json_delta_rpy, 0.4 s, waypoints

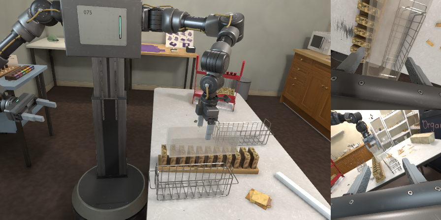R 481 -180 345, 30 95 -5, 92 -30 -24, 70. L 507 422 267, 0 0 -100, 100 3 0, 90. Base. Camera 1277 107 750, -88 17 -44, 15 99 7

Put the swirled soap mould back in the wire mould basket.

{"right": {"position": {"x": 1.1, "y": -1.5, "z": -0.6}, "rotation": {"roll": 0.1, "pitch": 0.1, "yaw": 0.0}}, "left": {"position": {"x": 65.3, "y": -39.2, "z": -16.2}, "rotation": {"roll": 0.1, "pitch": -0.1, "yaw": -1.1}, "grip": 0.71}}
